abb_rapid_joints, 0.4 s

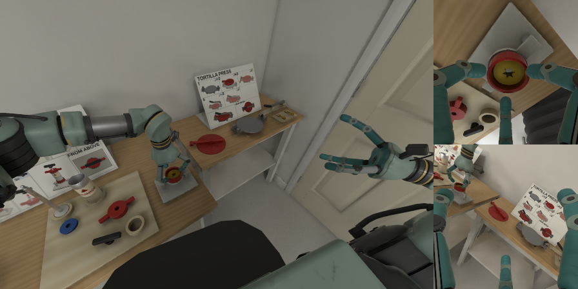R joints 1 127 -81 122 27 99 72, 277 -439 270, 79 60 -7, 60 -80 -4, 142, tips 0 -82 147, 71 41 147, -71 41 147. L joints 96 12 -107 89 -109 88 -46, 502 7 81, 0 0 -100, -10 -100 0, 59, tips 0 39 136, 32 -18 138, -32 -19 139. Torso joints 344. Base. Camera 102 -31 575, 68 -25 -69, -35 -94 0
T_ROB_R: MoveAbsJ [1.3,127.4,-81.0,121.8,26.5,98.8,71.7], vmax, fine, tool0;
T_ROB_R: g_MoveTo 142.1;
T_ROB_R: Set_thumb [0.0,-81.8,146.7];
T_ROB_R: Set_index [70.7,40.8,146.7];
T_ROB_R: Set_middle [-70.7,40.8,146.7];
T_ROB_L: MoveAbsJ [96.2,11.5,-107.0,88.8,-109.4,88.5,-46.2], vmax, fine, tool0;
T_ROB_L: g_MoveTo 59.3;
T_ROB_L: Set_thumb [0.0,38.6,136.3];
T_ROB_L: Set_index [32.3,-18.4,138.4];
T_ROB_L: Set_middle [-32.2,-18.7,138.5];
Set_torso [344.4];
Set_base [0.0,0.0,0.0];

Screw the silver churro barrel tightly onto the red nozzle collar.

T_ROB_L: MoveAbsJ [99.5,11.8,-105.9,89.2,-107.3,91.0,-47.7], vmax, fine, tool0;
T_ROB_L: g_MoveTo 58.2;
T_ROB_L: Set_thumb [0.0,37.0,137.6];
T_ROB_L: Set_index [32.1,-18.4,138.4];
T_ROB_L: Set_middle [-32.1,-18.7,138.6];
Set_base [0.0,0.1,0.0];
